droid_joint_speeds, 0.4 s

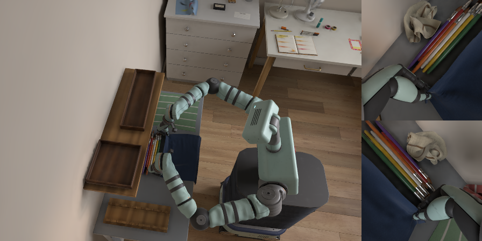R joints 104 53 -69 85 110 -98 84, 642 -126 821, -34 2 -94, 94 3 -34, 0, tips 13 34 106, 16 43 106, 3 38 105. L joints 94 44 -49 81 105 -115 86, 646 109 822, -35 -1 -94, -94 7 34, 0, tips 14 -33 106, 21 -41 105, 6 -37 105. Torso joints 85. Base. Camera 523 629 2111, 3 -55 -83, -99 -12 4

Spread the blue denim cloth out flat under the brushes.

[-0.02, 0.01, 0.00, 0.00, -0.02, 0.02, -0.02, 1.00, 0.000, 0.000, 0.000, 0.000, 0.000, 0.000, 0.000, 0.000, 0.000, -0.02, 0.01, 0.01, 0.01, -0.01, 0.01, -0.02, 1.00, 0.000, 0.000, 0.000, 0.000, 0.000, 0.000, 0.000, 0.000, 0.000, 0.000, 0.000, 0.000, 0.000]
